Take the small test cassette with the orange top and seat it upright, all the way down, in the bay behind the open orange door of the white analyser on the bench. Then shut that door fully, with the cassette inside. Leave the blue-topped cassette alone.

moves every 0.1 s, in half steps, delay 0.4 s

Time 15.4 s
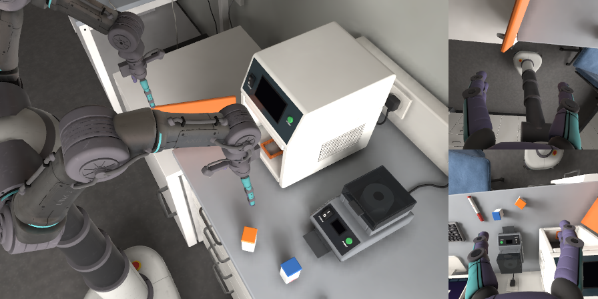C554 R498666351500600500453500588084t500450596i508549597m492549597e449605332 L442668417500600500547500412083t500550596i508451597m492451597e393599422

hold
R497500499504500498500t500504500i500496500m500496500 L500498504501504497500t500496500i500504500m500504500
R497504499510502493500t500507500i500493500m500493500 L502496508499510494500t500493500i500507500m500507500
R496506500517506485500t500510500i500490500m500490500 L503494514498516487500t500490500i500510500m500510500
R496508500523510479500t500510500i500490500m500490500 L502494521498524483500t500489500i500511500m500511500
R493510499524514477500t500512502i500491502m500491502 L503492528499528480500t500491500i500511500m500511500
R493512499521516476500t500496500i500501500m500501500 L505492527498528479500t500493500i500511500m500511500
R494512501519520475500t500497499i500500499m500500499 L506494526496528479500t500495500i500511500m500511500
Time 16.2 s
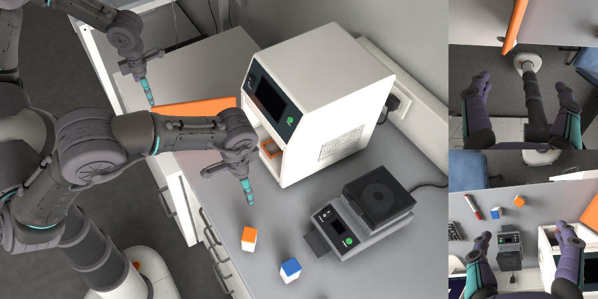C554 R498666351504600505454497589077t500455596i508544597m492544597e448604330 L443667418503600500542498409078t500545596i508456597m492456597e392599423

R494510501519522475500t500498499i500500499m500500499 L507494528496528479500t500495500i500511500m500511500
R494510501514524475500t500503499i500498499m500498499 L507494528499528480500t500494500i500511500m500511500
R496510500510526475500t500514500i500491500m500491500 L508494525499528480500t500493500i500512500m500512500
R496510502506526472500t500530495i500477498m500477498 L508494525496528479500t500492500i500511500m500511500
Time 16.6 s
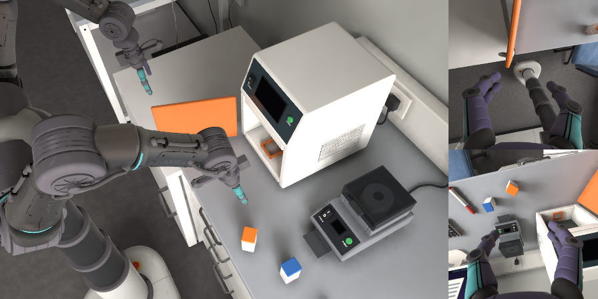C554 R497669351523595520463489592064t500462598i508537598m492537598e444600324 L444666424518598496522492403054t500534596i508469597m492469597e387599430

R495510503504526473500t500501500i500499500m500499500 L509496527496528479500t500492500i500506500m500506500
R495510503502526472500t500490500i500507500m500507500 L511496526498528479500t500491500i500504500m500504500
R495510503499524471500 L511496526499528480500t500492500
R495510503497524472500t500492499 L512496523497528481500
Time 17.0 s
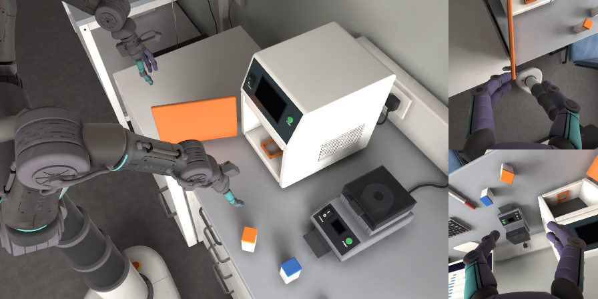C554 R496671351544587523478486596053t500468597i508532597m492532597e439597325 L446664429531594489500489401035t500528596i508482597m492482597e382602438

R496510502495524473500 L513498525496528479500t500497499i500501499m500501499
R496508502493524472500e479526578 L513498525498528479500t500494498i500505498m500505498
R495508503492522471500e481532573 L513498525499528480500t500497500i500500499m500500499
R495510503489520470500e483536565 L513498525499528480500i500499500m500499500
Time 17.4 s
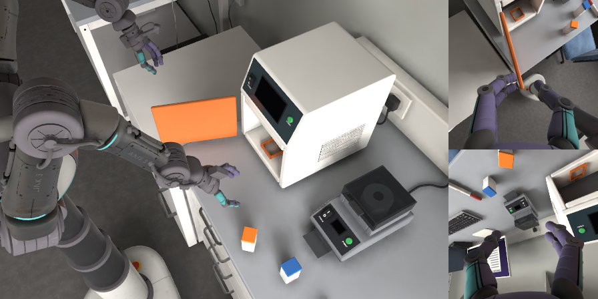C554 R495673352565575513494488599057t500465597i508533597m492533597e435596337 L448664435542589480477489403020t500518597i508487597m492487597e378608447

R497510504487520471500e495534547 L514498524496528479500
R496508502489518474500e509526527 L514498522497526481500
R497508499488516477500e515522517 L512500519498522483500
R497506499491512482500e514518511 L509500513498518487500
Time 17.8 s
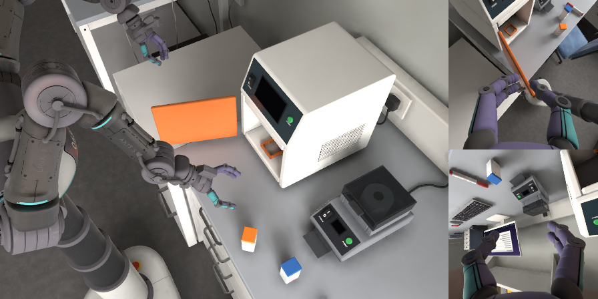C554 R495675352581559497509493599060t500464596i508535597m492535597e430602354 L451663440549581469455493411013t500513596i508489596m492489596e375617454

R498504501494508488500e510514506 L507500510500512491500
R498502501496506493500 L505500504500506496500
hold
R500498500
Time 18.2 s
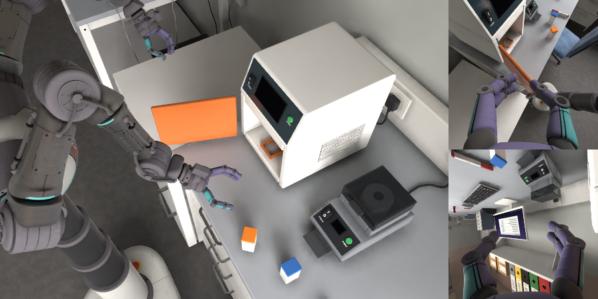C554 R494677352589542482521499598060t500464596i508535597m492535597e431608361 L454663445553574458440498420015t500514596i508488596m492488596e376625458

hold
hold
R500504500 L500502500
R499512498e505512497 L500512500e499516503
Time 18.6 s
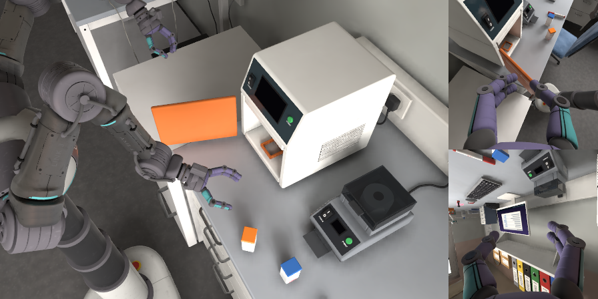C554 R494677352590537478524500597060t500464596i508535597m492535597e432610362 L455663446553572455436500423015t500514596i508488596m492488596e377627459

R499524498e503524496 L500524500e499530503
R500536500e502536499 L500536500e498538501
R500546500e504544503 L498546501e498542501
R500548500e505548502 L497548499e498544501
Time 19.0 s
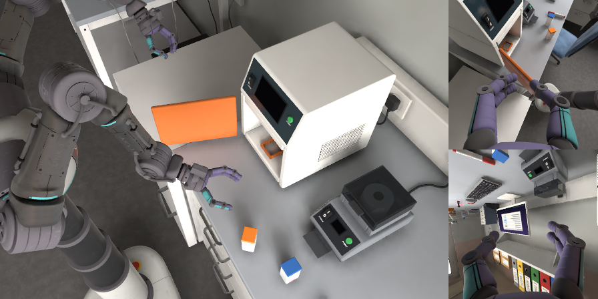C554 R494677352590537478524500597060t500464596i508535597m492535597e432610362 L455663446553572456436500423015t500514596i508488596m492488596e377627459

R500546500e503546501 L499546498e500544500
R500542500e500542500 L500542500e500542500
R499540498e500542500 L500540500e500540500
R499540498e500540500 L500540500e500540500
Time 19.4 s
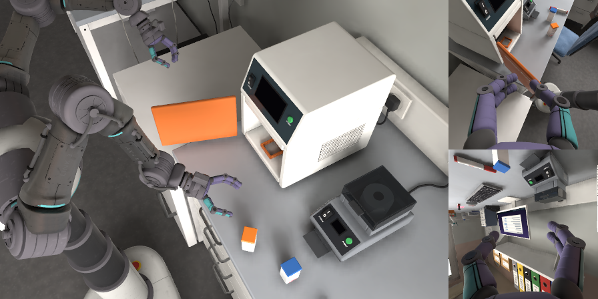C554 R494686352590538478524500597060t500464596i508535597m492535597e433618362 L455672446553572456436500423015t500514596i508488596m492488596e377635459

R500540500e500542500 L500540500e500542500
R500540500e500542500 L500540500e500542500
R500540500e500540500 L500538500e500540500
R500538500e500540500 L499538498e500540500
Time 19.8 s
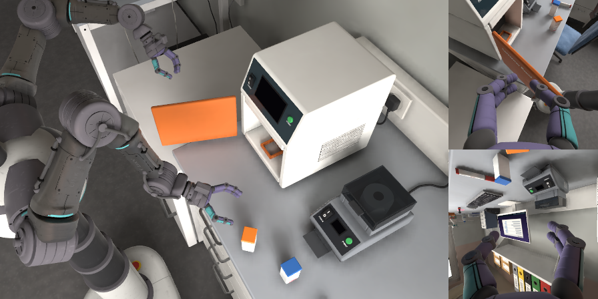C554 R494695352590538478524500597060t500464596i508535597m492535597e434627363 L455681446553572456436500423015t500514596i508488596m492488596e377644459

R500540500e500540500 L499540498e500540500
R499538498e500540500 L500538500e500540500
R499538498e500538500 L500536500e500538500
R500536500e497538499 L500536500e500538500
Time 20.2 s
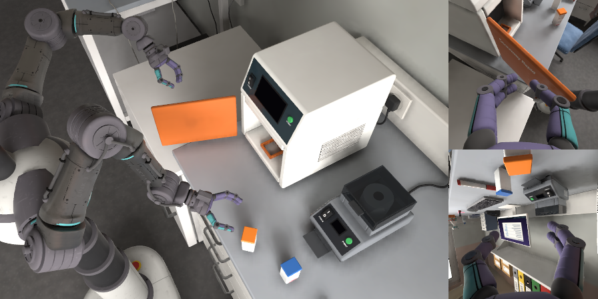C554 R494705352590538478524500597060t500464596i508535597m492535597e434636363 L455691446553572456436500423015t500514596i508488596m492488596e377653459

R500532500e494536496 L500532500e499538498
R498522501e491526496 L500522500e499532498
R497510499 L499510498
hold
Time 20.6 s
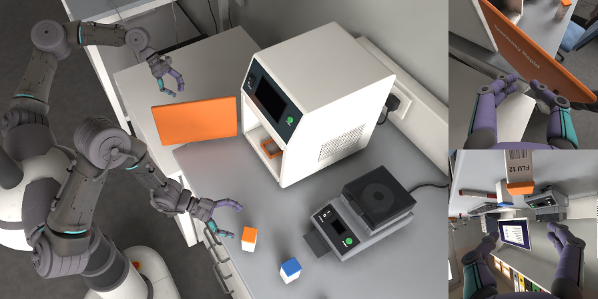C554 R494713352590538478524500597060t500464596i508535597m492535597e434645363 L455699446553572456436500423015t500514596i508488596m492488596e377662459

hold
hold
hold
R509518500e524512494
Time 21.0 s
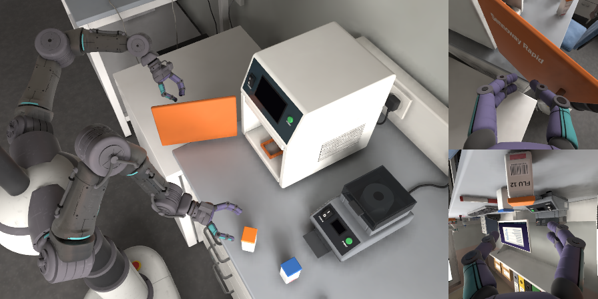C554 R494717352590538478524500597060t500464596i508535597m492535597e432650362 L455703446553572456436500423015t500514596i508488596m492488596e377668459

R519536497e550524488
R527548495e564534481
R529550494t500504501i500499500m500499500e568540474
R524544494t500507501i500496500m500496500e558536473
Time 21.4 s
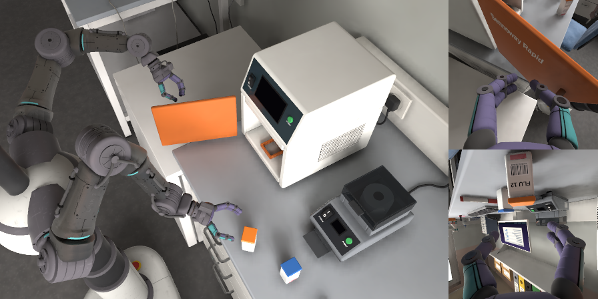C554 R494718352590538478524500597060t500464596i508535597m492535597e432650362 L455703446553572456436500423015t500514596i508488596m492488596e377668459

R520532494t500510500i500492500m500492500e544528476
R514520497t500510500i500490500m500490500e526520485
R508512498i500489500m500489500
Rt500505500i500488500m500488500
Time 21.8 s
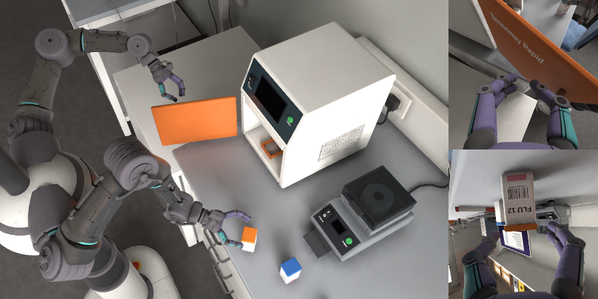C554 R500728352590538478524500597058t500466596i508535597m492535597e445657358 L455703446553572456436500423015t500514596i508488596m492488596e377668459

Rt500504500i500492500m500492500
Rt500502499i500499499m500499499
R500500500t500520493i500488496m500488496
Rt500535482i500476490m500476490
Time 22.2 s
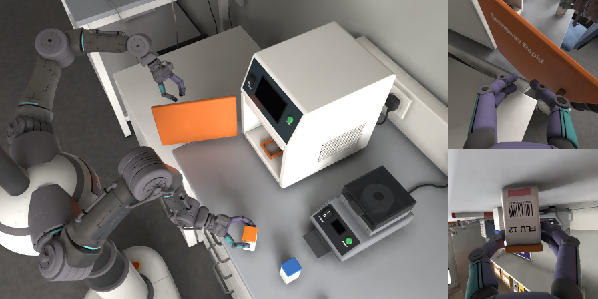C554 R502732351590538478524500597037t500476596i508524597m492524597e451662355 L455703446553572456436500423015t500514596i508488596m492488596e377668459

Rt500540471i500467483m500467483
Rt500538472
Rt500538472i500465482m500465482
Rt500537473
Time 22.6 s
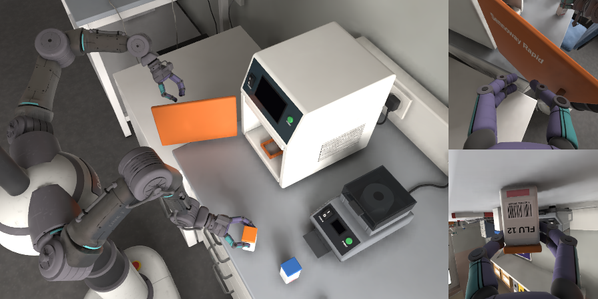C554 R503732351590538478524500597034t500477596i508521597m492522597e452662355 L455703446553572456436500423015t500514596i508488596m492488596e377668459

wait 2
R501484502500496500500
R501466506500492500500
R503456519500482500500
R506452533500472500500
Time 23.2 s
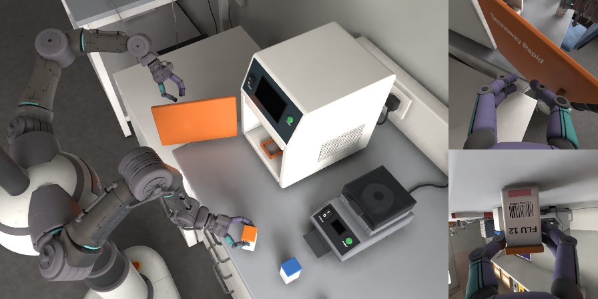C554 R503732351590538478524500597032t500479595i508522596m492522596e452662355 L455703446553572456436500423015t500514596i508488596m492488596e377668459

R509460545500466500500
R511470553500466500500
R512480559500466500500 L500500500
R514486563500466500500
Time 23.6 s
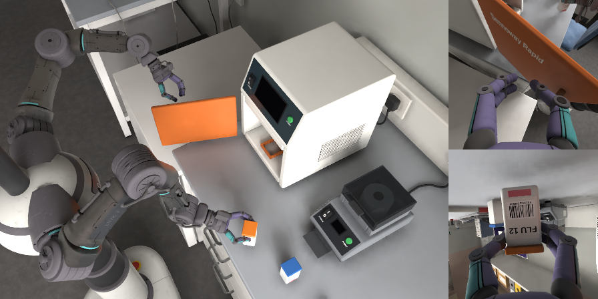C554 R503726353591538484517500599032t500479595i508522596m492522596e449657353 L455703446553572456436500423015t500514596i508488596m492488596e377668459

R514492563500466500500
R514496563500466500500
R514498563500466500500
R513500561500466500500
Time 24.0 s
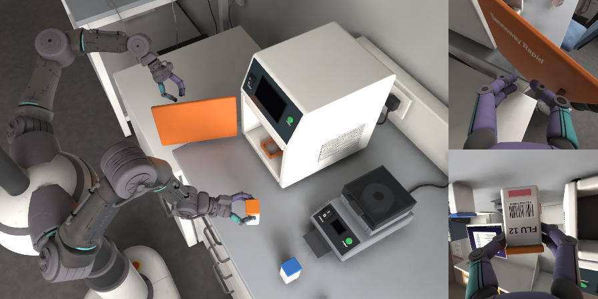C554 R505720363592538505495500600032t500479595i508522596m492522596e446652351 L455703446553572456436500423015t500514596i508488596m492488596e377668459

R511500548502472499500
R508500534502480499500
R503500519
hold
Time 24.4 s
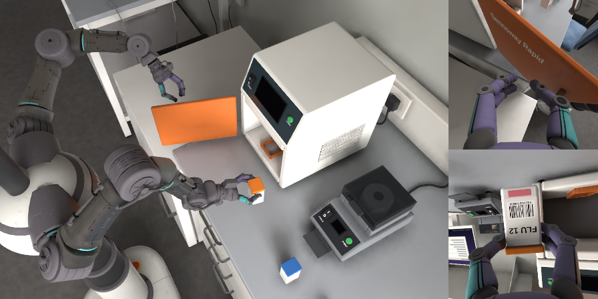C554 R508718379587538531467500594032t500479595i508522596m492522596e448653350 L455704446553572456436500423015t500514596i508488596m492488596e377668459

hold
hold
R500500522e499506512
R500500549e492514529
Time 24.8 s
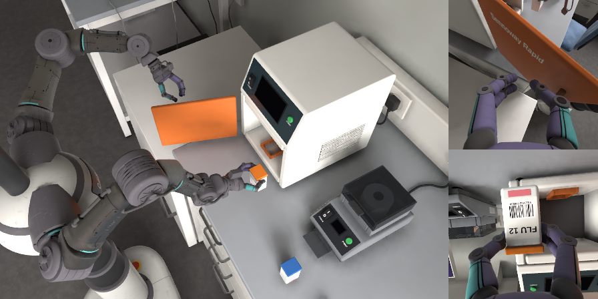C554 R510718387582537544453500588032t500479595i508522596m492522596e451656349 L455704446553572456436500423015t500514596i508488596m492488596e377668459

R503500572498498501500
R506500587e486532548
R514500589e499544538
R525502584501500502500e508554529
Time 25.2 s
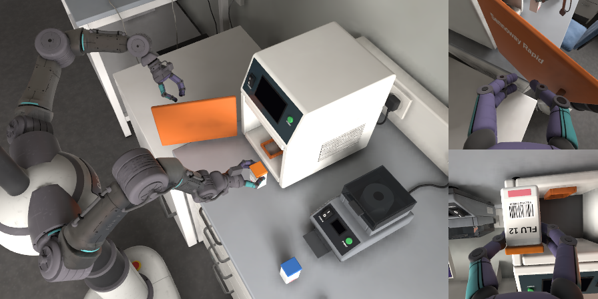C554 R510718391582537544453500588032t500479595i508522596m492522596e451656350 L455703446553572456436500423015t500514596i508488596m492488596e377668459

R532502567e511558521
R536500549e511558517
R535500534e510556515
R531500525e502550513
